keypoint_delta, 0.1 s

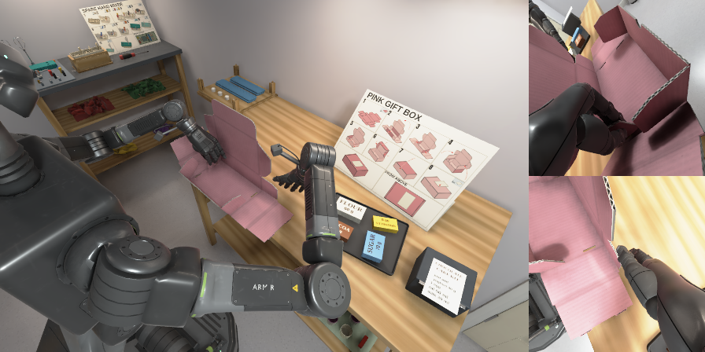R 49 635 500, -38 84 -39, 6 45 89, 29, tips 55 104 74, 27 143 97, 4 153 102, -17 142 101, -40 122 85. L -210 670 729, 16 97 16, -74 1 68, 0, tips 15 -38 124, 21 -50 125, 5 -50 124, -12 -48 121, -28 -88 110. Base. Camera 1530, 0 72 70, 100 0 0

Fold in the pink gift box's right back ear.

R455514484502499497503503506t500500500i500500500r499503496l500500500 L500509501495500502501500495t503470485i497520490m500505497r500504498l500499500 B500500500
